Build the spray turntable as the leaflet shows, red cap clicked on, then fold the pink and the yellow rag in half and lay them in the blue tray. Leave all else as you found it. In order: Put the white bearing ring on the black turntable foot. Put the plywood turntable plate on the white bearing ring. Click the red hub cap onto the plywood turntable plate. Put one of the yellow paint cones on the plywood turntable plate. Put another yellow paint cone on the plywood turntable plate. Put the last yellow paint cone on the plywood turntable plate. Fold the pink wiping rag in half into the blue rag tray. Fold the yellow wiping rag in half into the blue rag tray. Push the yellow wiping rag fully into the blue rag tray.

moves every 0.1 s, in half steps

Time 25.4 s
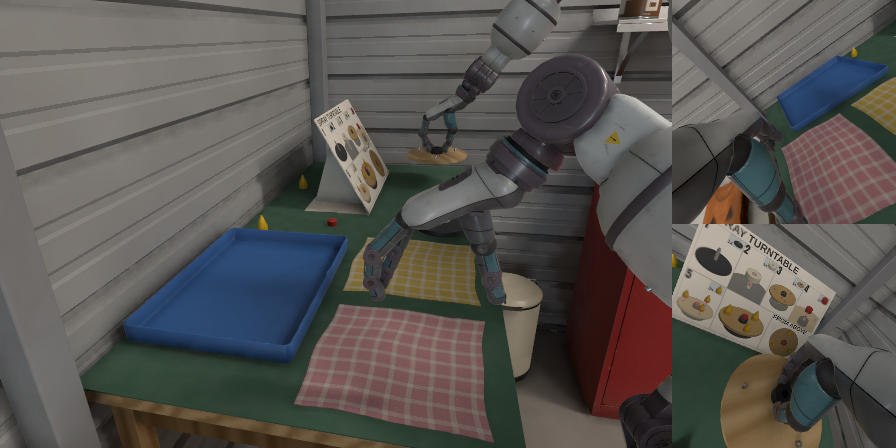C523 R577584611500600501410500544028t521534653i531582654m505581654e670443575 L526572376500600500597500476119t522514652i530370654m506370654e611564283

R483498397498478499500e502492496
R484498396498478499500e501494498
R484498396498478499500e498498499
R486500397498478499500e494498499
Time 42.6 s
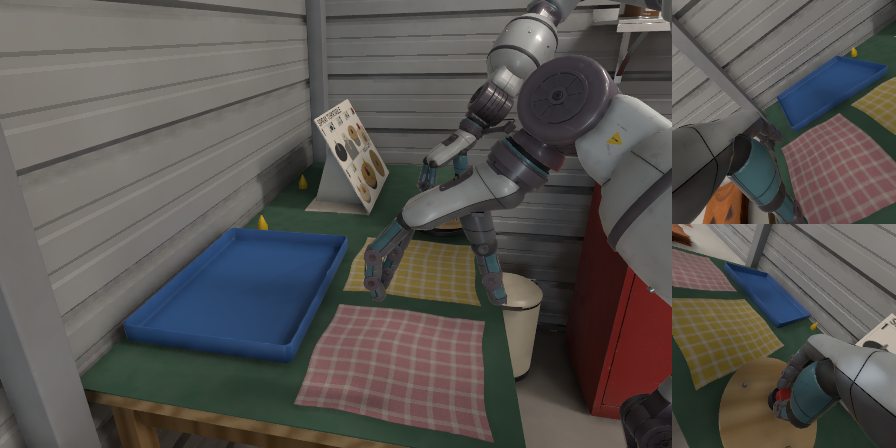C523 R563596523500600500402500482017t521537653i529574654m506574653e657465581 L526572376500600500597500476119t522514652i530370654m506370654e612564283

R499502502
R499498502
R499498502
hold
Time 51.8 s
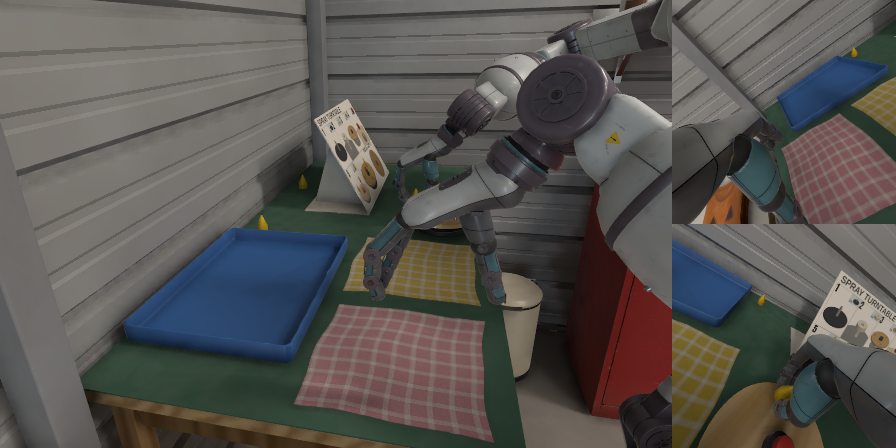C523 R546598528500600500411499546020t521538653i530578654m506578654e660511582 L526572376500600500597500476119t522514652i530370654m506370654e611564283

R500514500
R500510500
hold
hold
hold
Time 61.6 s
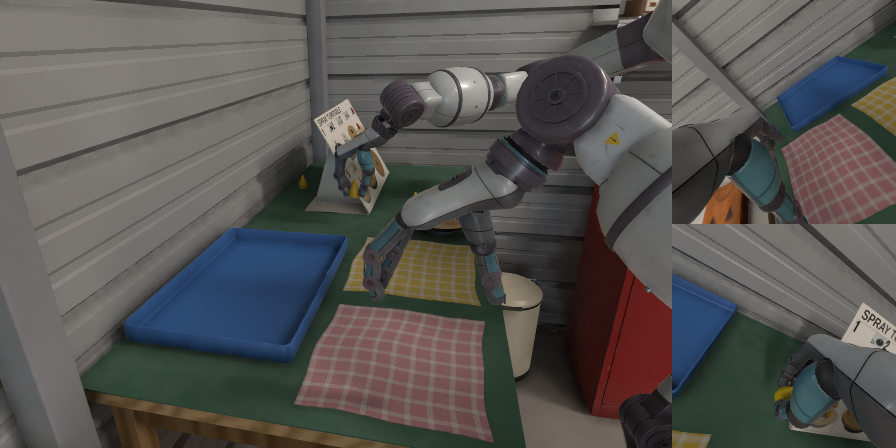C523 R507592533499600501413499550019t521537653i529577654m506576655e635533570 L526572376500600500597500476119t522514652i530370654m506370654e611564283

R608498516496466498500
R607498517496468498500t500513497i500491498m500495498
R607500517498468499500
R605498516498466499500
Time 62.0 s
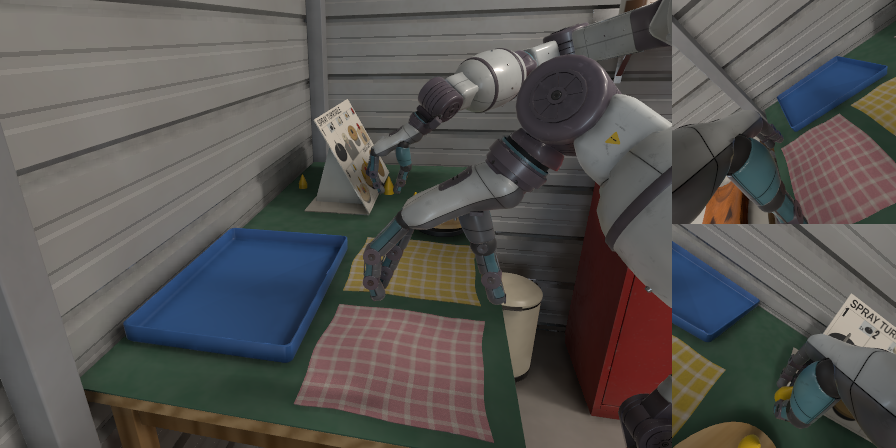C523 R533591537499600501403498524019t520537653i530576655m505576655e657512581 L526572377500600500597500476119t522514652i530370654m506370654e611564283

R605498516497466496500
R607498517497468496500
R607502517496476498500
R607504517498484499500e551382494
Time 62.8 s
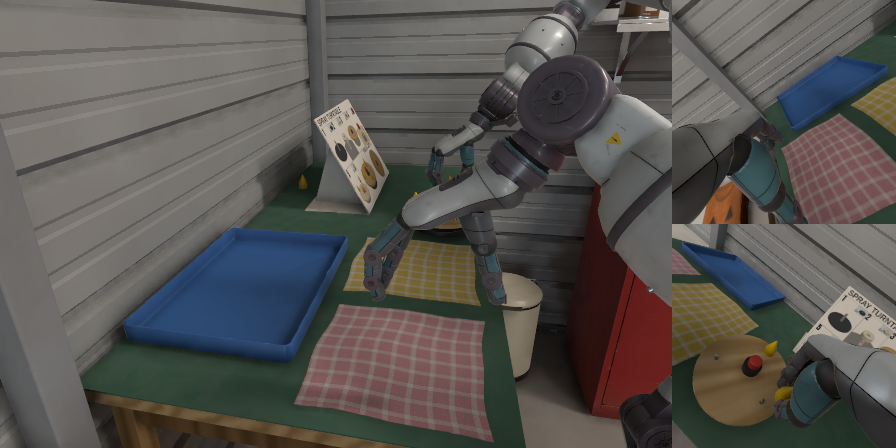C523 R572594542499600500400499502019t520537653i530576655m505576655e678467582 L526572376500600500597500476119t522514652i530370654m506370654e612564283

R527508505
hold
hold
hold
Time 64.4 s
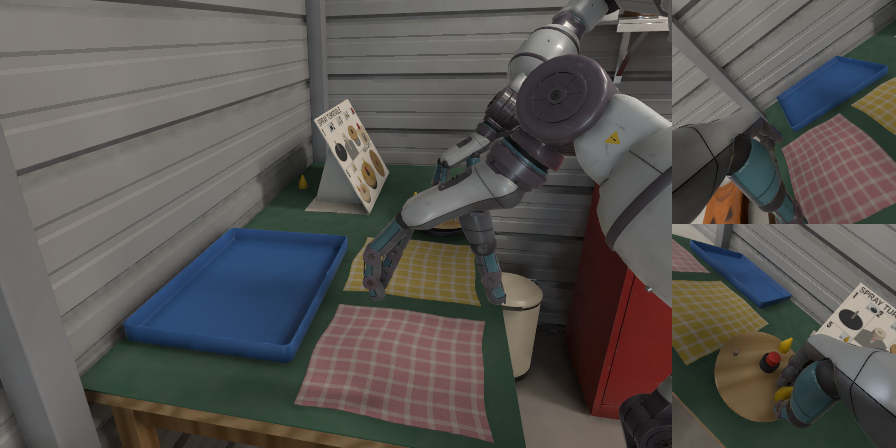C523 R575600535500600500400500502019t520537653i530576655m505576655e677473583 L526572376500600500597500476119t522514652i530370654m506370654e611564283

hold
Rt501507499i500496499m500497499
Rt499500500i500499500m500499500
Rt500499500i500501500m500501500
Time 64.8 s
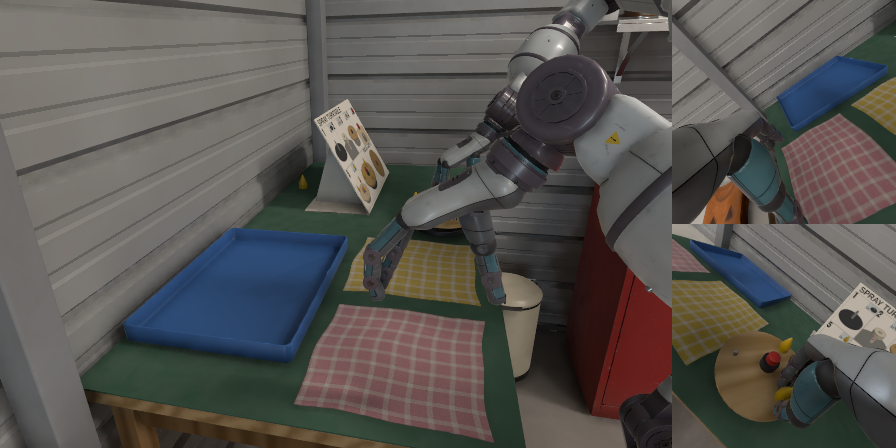C523 R575600535500600500400500502021t520535654i530576655m505576655e677473583 L526572376500600500597500476119t522514652i530370654m506370654e611564283

hold
Ri500502500m500502500
Rt500500499i500502500
Rt501496500i500506500m500505500
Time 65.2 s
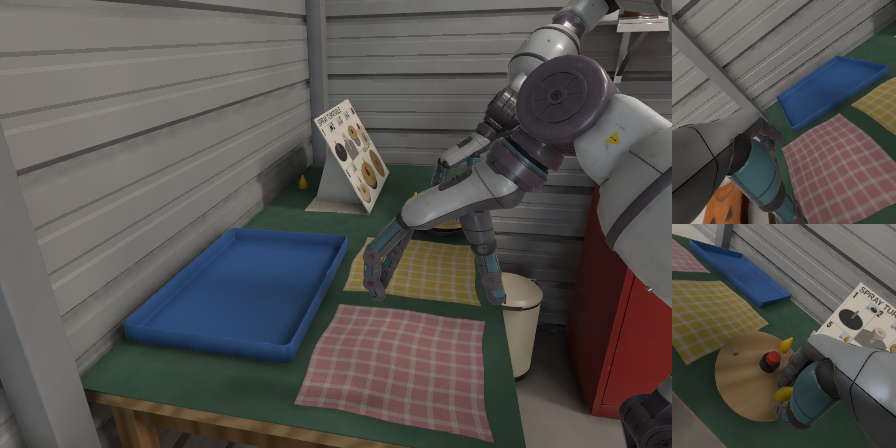C523 R575600535500600500400500502024t520534653i530578655m505578655e677473583 L526572376500600500597500476119t522514652i530370654m506370654e611564283

Rt501492500i500511500m500509500
Rt501493500i500512500
Ri500510500
Rt501499500
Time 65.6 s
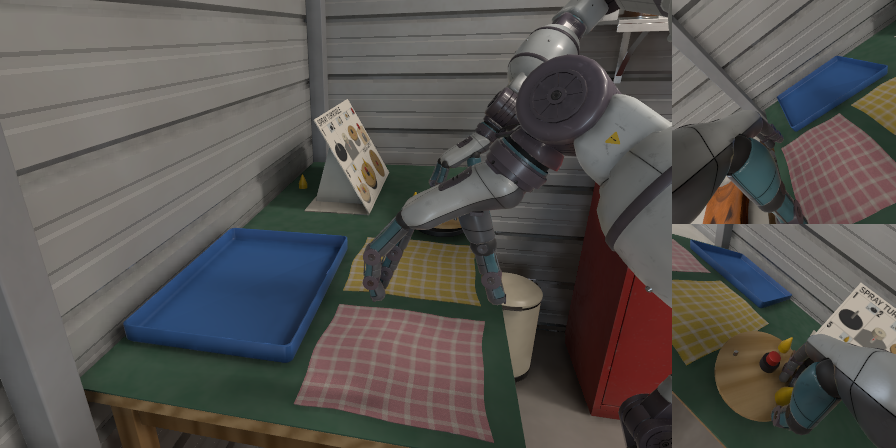C523 R575600535500600500400500502041t521527653i530590655m505587655e677473583 L526572376500600500597500476119t522514652i530370654m506370654e611564283

Rt501501500
Rt500502500i499500500
Ri500502500
Rt500506499i500498499m501498499
Rt501509499i500495500m501497499
Rt501509498i500493499
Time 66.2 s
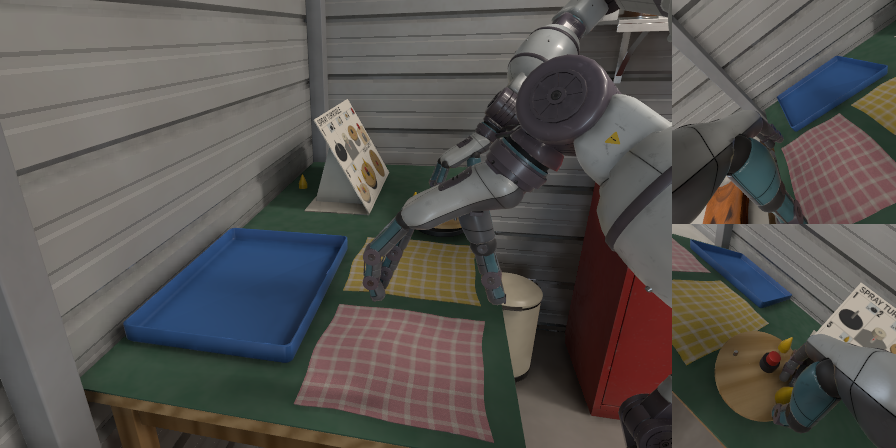C523 R575600535500600500400500502035t521533653i530590654m506585654e677473583 L526572376500600500597500476119t522514652i530370654m506370654e611564283

Rt501507498 Lm500501500
Rt500505499i500496499m500496499 Li498500500m500518500
Rt500502500m500499500 Li495500500m501556481
Rt500502500i500498500m500497500 Li493500499m502565457
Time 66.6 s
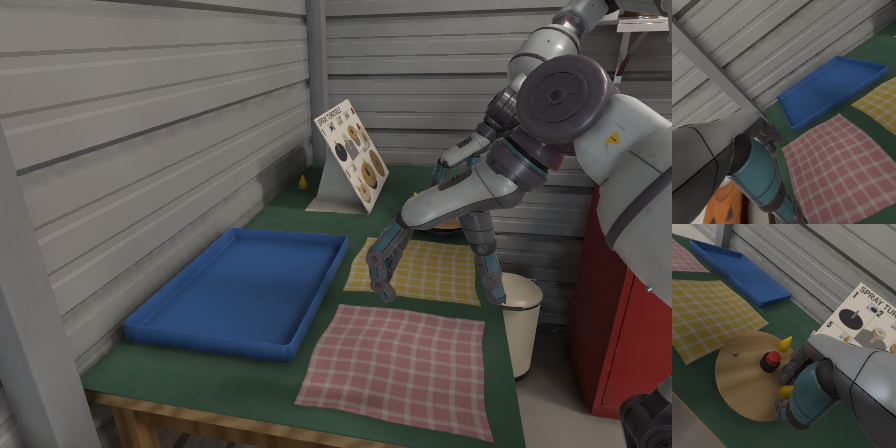C523 R575600535500600500400500502024t522539651i530584653m506583654e677473583 L526572376500600500597500476109t522514652i528371653m506397651e611564283

Rt500503500i500498500m500497500 Li494500499m502549444
Rm500496499 Lm502520460
Rt500504499i500498500m500496499
Ri500498500 Lm500501494
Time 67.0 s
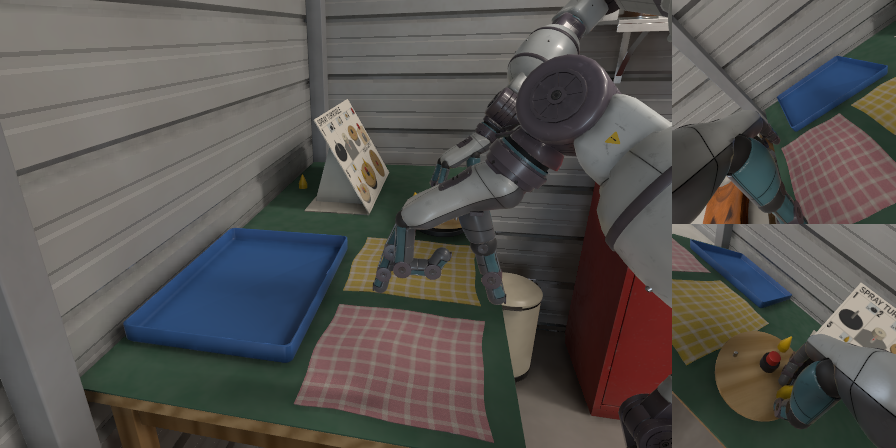C523 R575600535500600500400500502022t523540652i530582653m506581654e677473583 L526572376500600500597500476085t522514652i522371653m508446595e611564283

hold
Rt499500501i500501501m500497500
R500490500t498494501i500505501m500499500 L498500495499502502500t500497501i500511502
R500470500 L497502485498506504500t500493501i500514502
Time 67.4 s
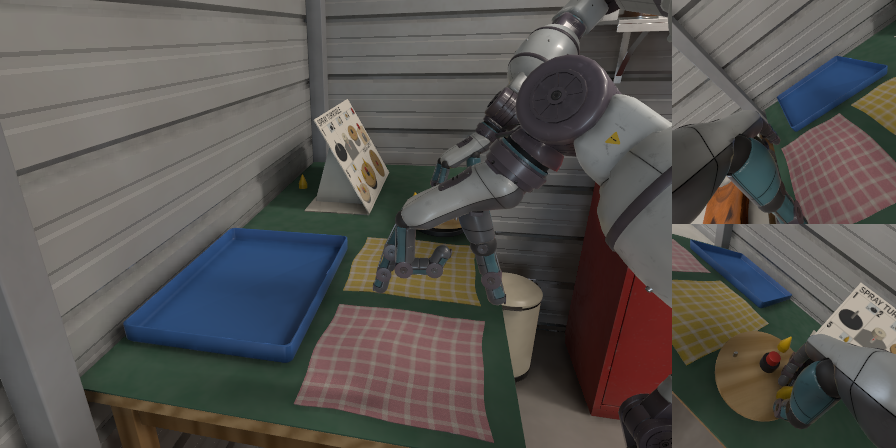C523 R575599535500600500400500502024t522537653i530582654m506581654e677473583 L526572376499600500597501476083t522513652i522374653m508446593e612564282

R500442500t500499500i500501500 L494502469497512505500t500491501i500514501
R499416497t501502500i500497500m500501500 L493504455495516509500t500490500i500511500
R496404491t501497500i500502500m500505500 L490504447494520511500t500490500i500510500
R484406480t500492500i500507500m500508500 L490506444494520511500t500490500i500511500
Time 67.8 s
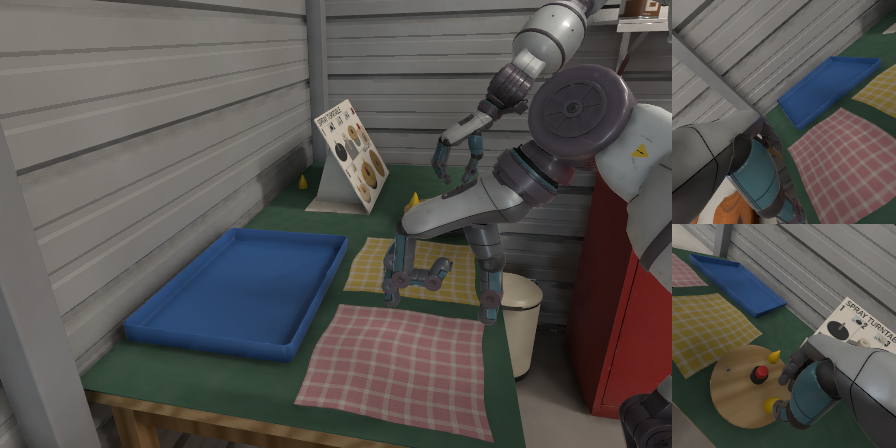C523 R574586535500600500400499502026t522536653i530583654m506581654e681460580 L524572369494600497594504467064t522502653i522390654m508446593e618559274

R465428465t499490500i500509500m500509500 L489506446494520511500t500489500i500511500
R446456445498504499500i500505500 L488508448494520511500t500489500i500511500
R434478432498506499500i500501500 L487508449494522511500t499489500i500510500
R429486429500508500500 L487506449495522513500t500489500i500505500
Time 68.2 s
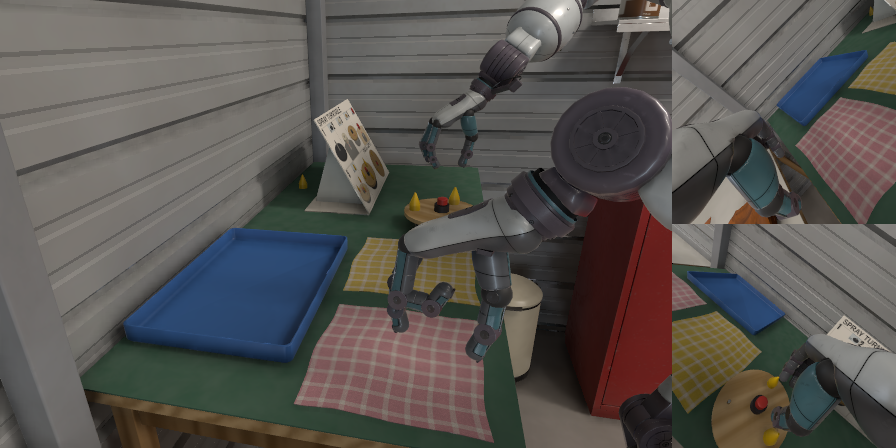C523 R564572524500600500400500504045t521526653i530591654m506591654e676465582 L521574356484599493586510450041t522487653i522405654m508446593e626551264

R431486430502508501500 L489506449496520511500t500489500i500504500
R437486431500508500500 L491504450497518510500t500501500i500501500
R438486434500506500500 L492504452495518509500t500495499i501510499m500500499
R437490436502506501500 L491508454494518511500t500499500i500501500m500500501
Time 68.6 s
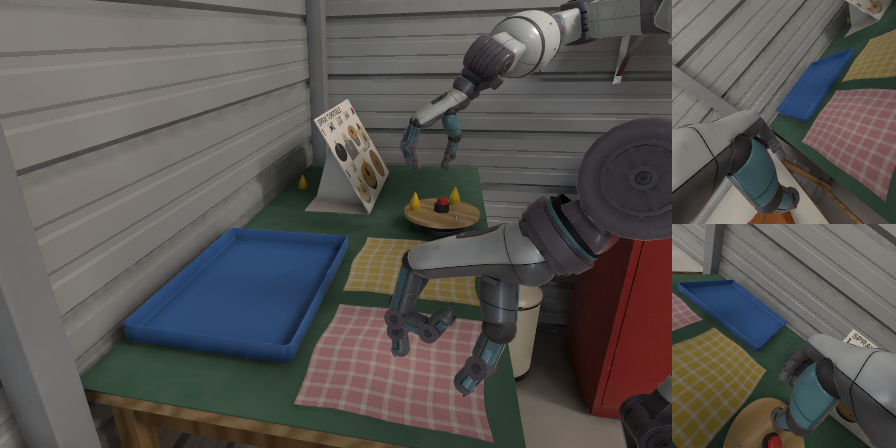C523 R550569510500600499401501510045t521526653i530591654m506591654e663498584 L518575345475597492577515438032t521480653i522410654m508446592e634542256

R435490435502506501500e408652464 L489508453494518511500t500495500m500500501
R434488430502508501500e396636452 L489506449494520511500t500498500i499500500
R428486427502508501500e388618441 L490506444494520511500t501489498i502512498m500500497
R429486425502508501500 L490506444497520510500t500499500i500499500m500499500
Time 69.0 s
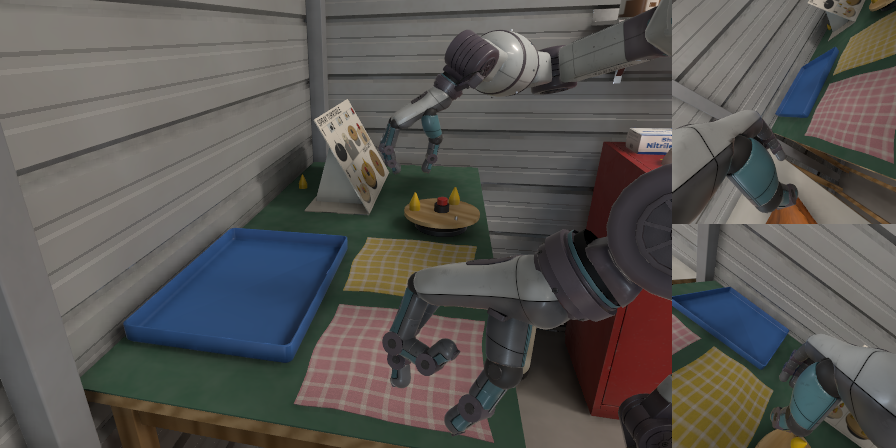C523 R536566496501600499401501515045t521526653i530591654m506591654e642528574 L515576335466594491566517427023t522474653i523414654m508446592e640533250

R428484427502508501500 L489506446496520511500t499501501m500500501
R429488425502508501500 L489508446494522511500t499503501
R428486427502508501500 L489508446494522511500
R433488431502508501500 L489506449494518511500
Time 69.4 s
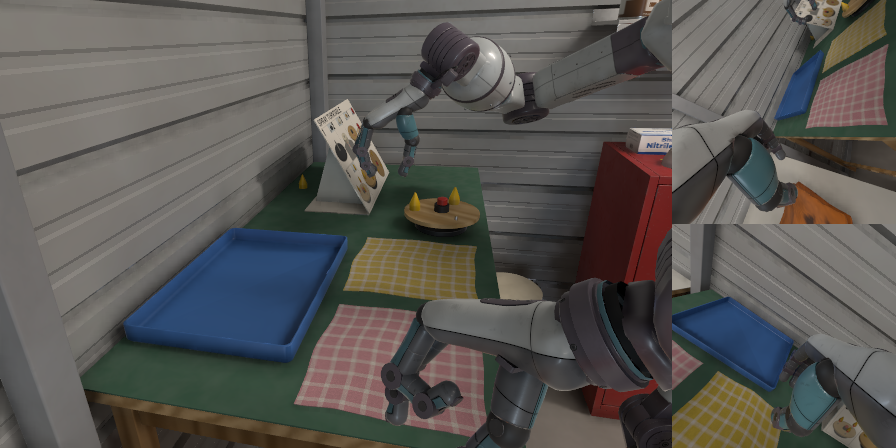C523 R520563480501600499402501521045t521526653i530591654m506591654e619543559 L512577323458590494552519417026t521474653i522410654m508446593e644524246

R441488438502506501500 L491506454495516509500
R455490453502504501500 L492504464496514507500
R468494467501504503500 L496502475499510506500
R484496484 L498500487
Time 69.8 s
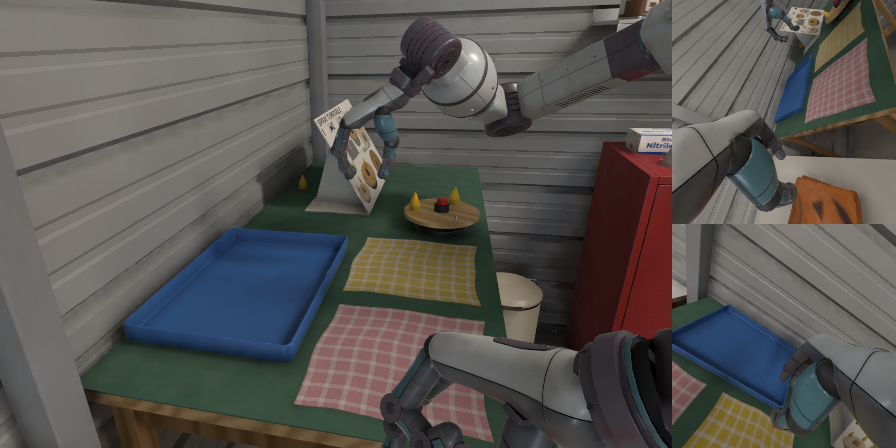C523 R510561469501600500403501525045t521526653i530591654m506591654e605547547 L510578315452587496543519412026t521474653i522410654m508446593e646520244

hold
hold
R500502500
L500500500
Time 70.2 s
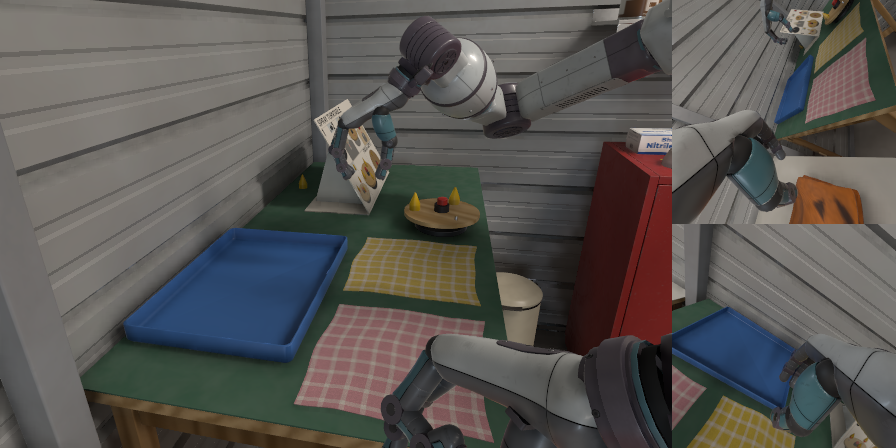C523 R510560469500600500403500526045t521526653i530591654m506591654e604547546 L510578315451587496542520411026t521474653i522410654m508446593e646520244

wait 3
R500500500
hold
hold
B501499498
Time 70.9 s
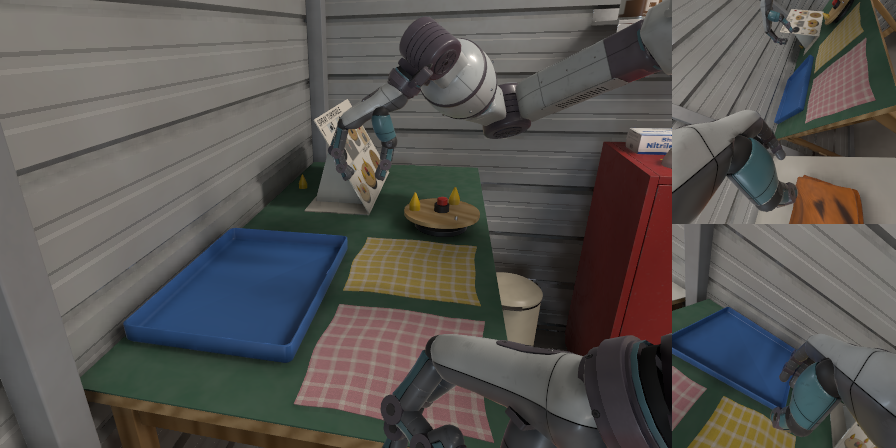C523 R509561469500600500403500526045t521526653i530591654m506591654e604547546 L510578315451587496542520411026t521474653i522410654m508446593e646520244

B503497490
B507494479
B511491468
L495502504498500499500 B514487458
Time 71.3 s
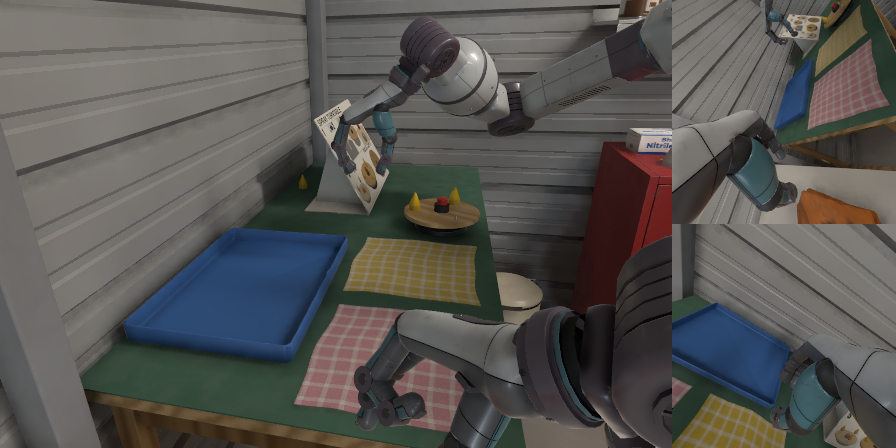C523 R511560480499600500405499531045t521526653i530591654m506591654e609547552 L503578326451587499537520409026t521474653i522410654m508446593e634520249

B517484448
B519482440
B521480433
L502498501 B523477428
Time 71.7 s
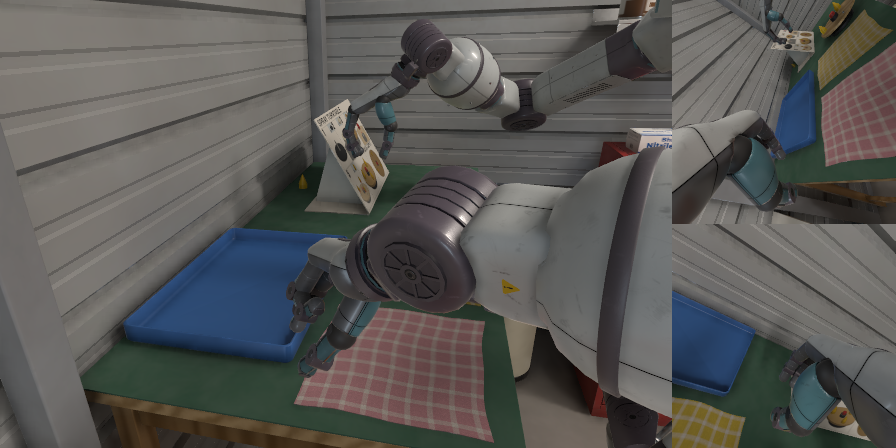C523 R517560517500600500412500547045t521526653i530591654m506591654e627547571 L483578367452587507521519404026t521474653i522410654m508446593e599520267

B524476424
B525475421
B525475420
B525475420
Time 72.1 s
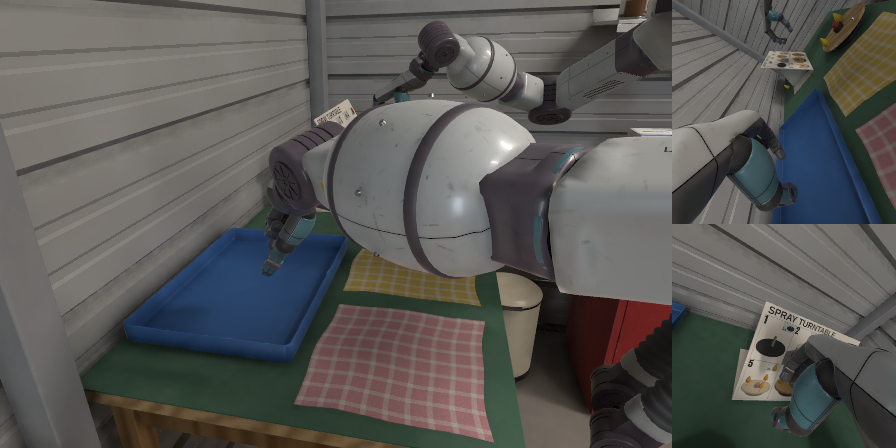C523 R536561563500600500425500566045t521526653i530591654m506591654e656547590 L468578425455587518498519402026t521474653i522410654m508446593e558520301

B525476422
B523477426
B522479432
B520481438
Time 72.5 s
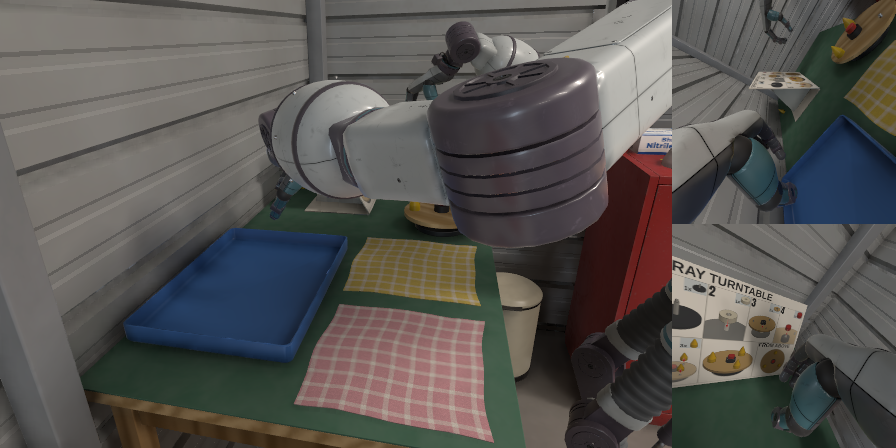C523 R564561602500600500442500581045t521526653i530591654m506591654e687547601 L467578482460588527476519405026t521474653i522410654m508446593e528520342

B517484446
B514487455
B512490465
B508492475
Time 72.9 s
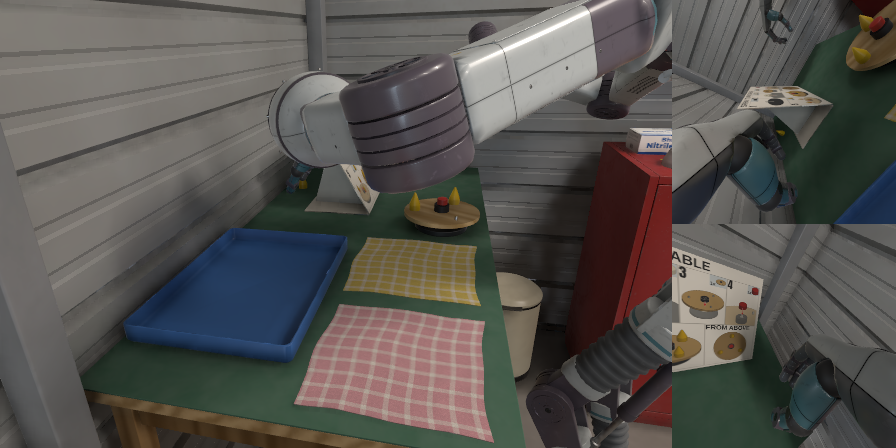C523 R586561623499600500453500589045t521526653i530591654m506591654e707547605 L473578518464587532463519409026t521474653i522410654m508446593e513520370

B504496486
hold
hold
hold
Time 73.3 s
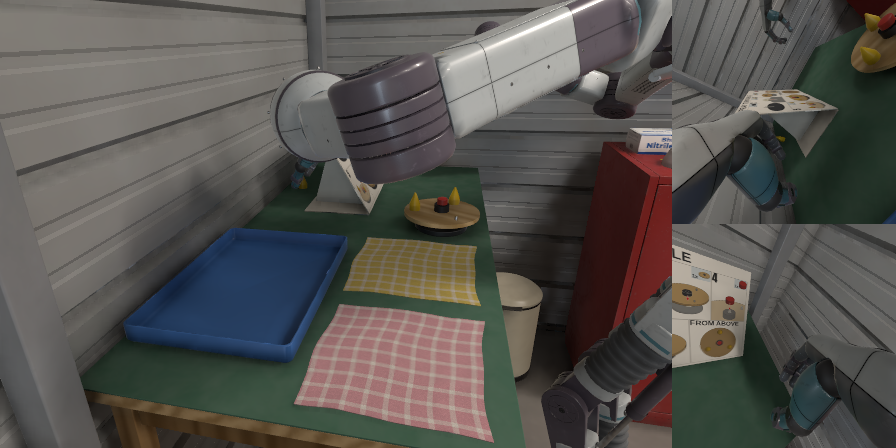C523 R590561625500600500456500590045t521526653i530591654m506591654e711547605 L475578523465587534461519410026t521474653i522410654m508446593e511520375

hold
hold
hold
hold
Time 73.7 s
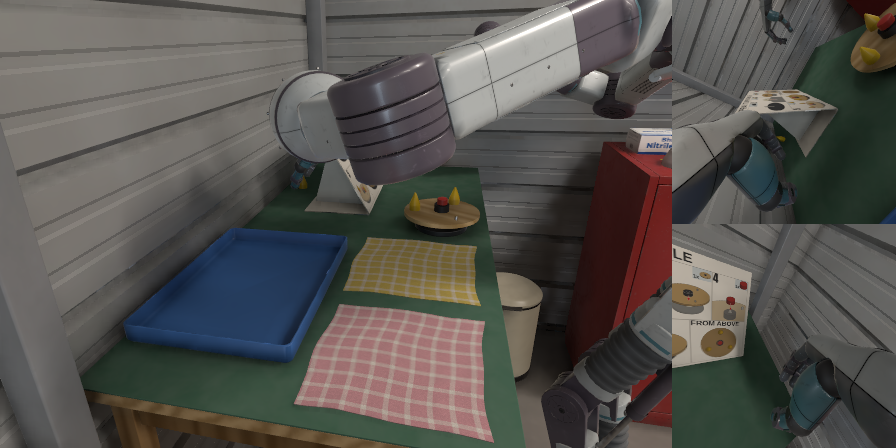C523 R590561626500600500456500590045t521526653i530591654m506591654e711547605 L475578524465587534461519410026t521474653i522410654m508446593e511520375

hold
L492508507504506502500
L482516520506512506500
L471526532509518509500
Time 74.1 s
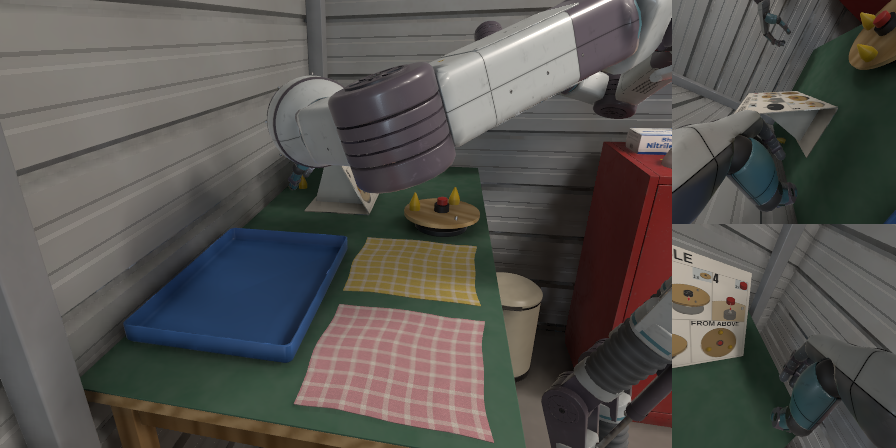C523 R590560625500600500456500590045t521526653i530591654m506591654e711547605 L473579525465586537457520412026t521474653i522410654m508446593e511524377

L465530540512524511500
L463534543514526512500
L463532546513526514500
L469532549513526514500
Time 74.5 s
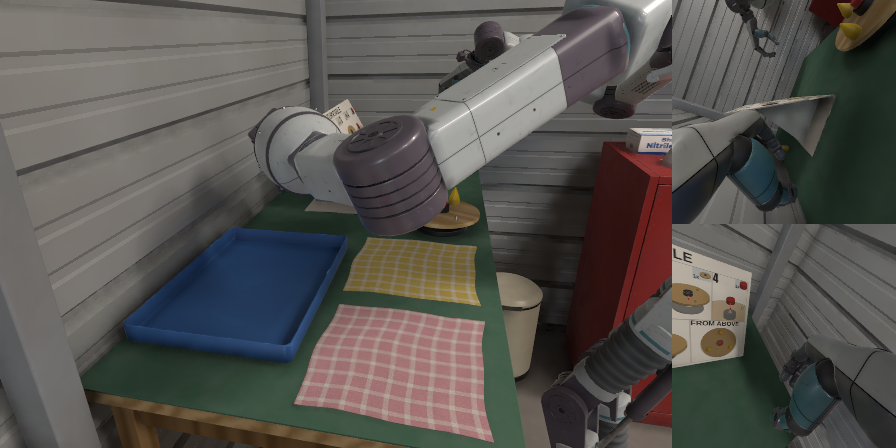C523 R590561625500600500456500590045t521526653i530591654m506591654e711547605 L466585534466580550442524422026t521474653i522410654m508446593e513541388

L472530555513526514500
L477532567510520510500
L479530580508514507500
L489528587507510504500e496536596
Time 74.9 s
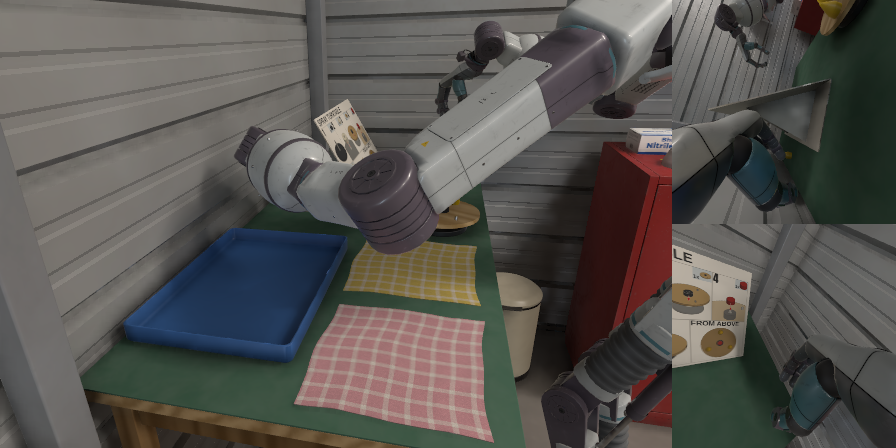C523 R590560625500600500456500590045t521526653i530591654m506591654e711547605 L461591547470572563427525436026t521474653i522410654m508446593e514555407

L494522590505508503500
L499520586504506505500
L501516578504506505500
L501514560503504504500
